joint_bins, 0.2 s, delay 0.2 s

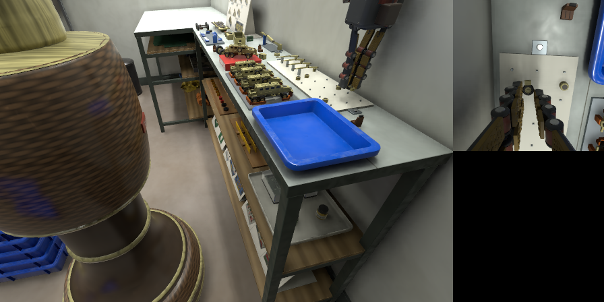R joints 5 32 43 57 4 48 78, 717 -42 836, 0 5 -100, -100 -9 -1, 15. Torso joints 223. Base. Camera 303 -500 1052, 16 77 -62, 97 -23 -4

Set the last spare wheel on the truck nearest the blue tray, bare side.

137 135 126 123 157 142 104 15 128 128 128 128
